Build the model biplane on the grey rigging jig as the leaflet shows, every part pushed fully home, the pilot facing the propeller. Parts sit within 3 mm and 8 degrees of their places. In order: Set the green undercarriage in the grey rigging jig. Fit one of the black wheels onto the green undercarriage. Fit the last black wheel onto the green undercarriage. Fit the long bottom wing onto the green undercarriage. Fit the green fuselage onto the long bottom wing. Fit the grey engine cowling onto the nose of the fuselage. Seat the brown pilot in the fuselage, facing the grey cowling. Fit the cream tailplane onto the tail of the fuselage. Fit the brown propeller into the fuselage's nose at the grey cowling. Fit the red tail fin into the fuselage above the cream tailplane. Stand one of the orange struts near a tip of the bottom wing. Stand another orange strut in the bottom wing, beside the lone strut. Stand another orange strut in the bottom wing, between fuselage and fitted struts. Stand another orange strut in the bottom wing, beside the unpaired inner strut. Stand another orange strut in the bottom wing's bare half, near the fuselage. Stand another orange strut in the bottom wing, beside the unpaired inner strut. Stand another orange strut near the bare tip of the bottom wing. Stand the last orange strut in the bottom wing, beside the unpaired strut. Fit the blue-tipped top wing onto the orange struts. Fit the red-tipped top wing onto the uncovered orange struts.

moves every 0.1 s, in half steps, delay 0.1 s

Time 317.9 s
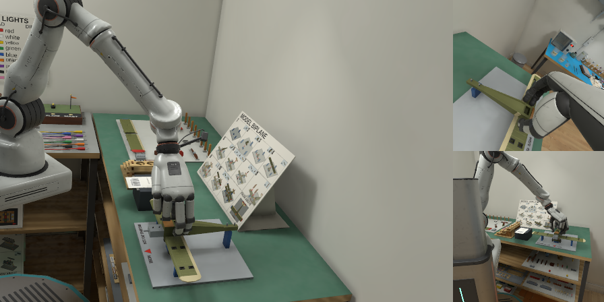C522 R492673533504600509531507405046t521533677i534600678m509601678r486557594l470556585e393548579

R499472501
R499464501
R499464501
R499470501
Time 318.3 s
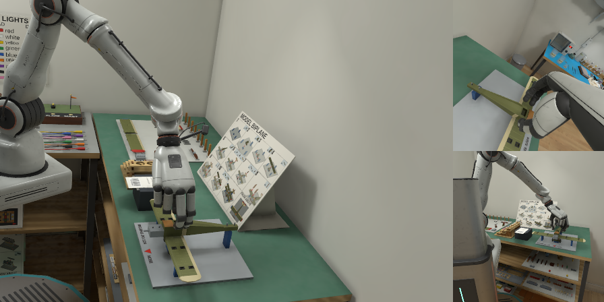C522 R492667533505600509531507405046t521533677i534600678m509601678r486557594l470556585e389547580

R499480499
hold
R499498501
hold
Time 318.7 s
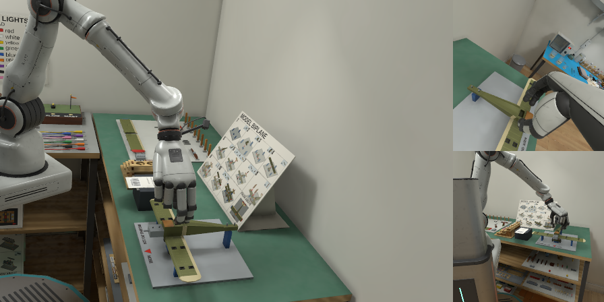C522 R492664533504600509531507405046t521533677i534600678m509601678r486557594l470556585e388546580

hold
Rt500498501i499503501m500498499
Rt500487502i497516503m499483489
Rt500470502i494532502m498468467
Rt500465500i492534499m499470447
Rt500468496i492528495m503485448
